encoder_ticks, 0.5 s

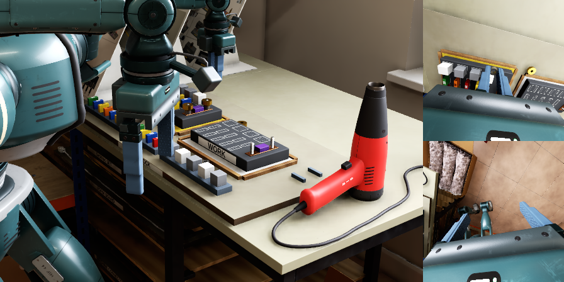R joints -20 134 33 103 -49 86 -148, 405 -299 1092, 0 0 -100, 0 -100 0, 110. L joints 82 109 -84 86 92 -89 29, 238 662 900, -1 0 -100, 78 -63 -1, 15. Torso joints 327. Base. Camera 701 -1093 1491, -24 89 -40, 96 26 1
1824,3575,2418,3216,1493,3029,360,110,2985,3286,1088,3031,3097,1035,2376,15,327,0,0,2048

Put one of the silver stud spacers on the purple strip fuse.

1824,3574,2418,3216,1493,3028,360,110,2965,3182,1125,3174,3092,1026,2622,0,327,0,0,2048
